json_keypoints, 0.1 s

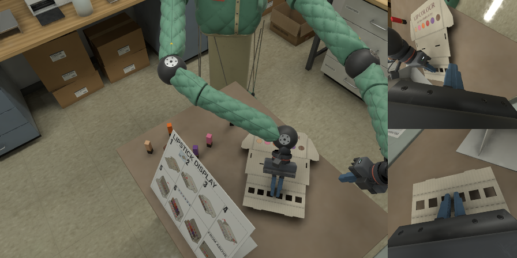R 982 247 897, 70 -7 -71, -10 -100 0, 9. L 956 454 1007, -28 -45 -85, 45 72 -53, 0. Base. Camera 1461 97 1931, -58 -15 -80, -14 99 -8
{"right": {"points": [897.2, 255.8, 982.2, 983.2, 261.8, 897.3, 980.2, 232.5, 897.4]}, "left": {"points": [989.6, 508.0, 1108.3, 960.4, 461.0, 1001.3, 951.4, 446.7, 1011.9]}, "base": [0.0, 0.0, 0.000]}

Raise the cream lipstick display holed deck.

{"right": {"points": [886.5, 257.1, 982.3, 970.9, 270.2, 897.4, 971.7, 250.2, 897.5]}, "left": {"points": [989.9, 508.1, 1108.0, 960.6, 461.2, 1001.0, 951.6, 446.8, 1011.6]}, "base": [0.1, 0.0, 0.000]}
